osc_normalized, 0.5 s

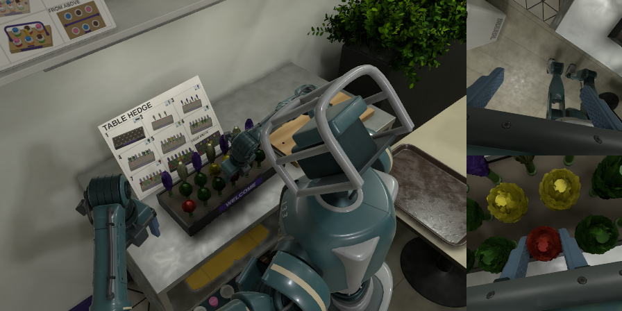R 421 -161 950, 34 -10 -94, -28 -96 0, 42. L 362 297 1183, 1 0 -100, 0 -100 0, 110. Base. Camera -81 519 1897, 41 -57 -71, -84 -53 -6

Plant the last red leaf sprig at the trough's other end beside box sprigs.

[0.001, -0.003, 0.005, 0.004, 0.001, 0.001, -0.04, 0.000, 0.000, 0.000, 0.000, 0.000, 0.000, -1.00, 0.000, 0.000, 0.000]
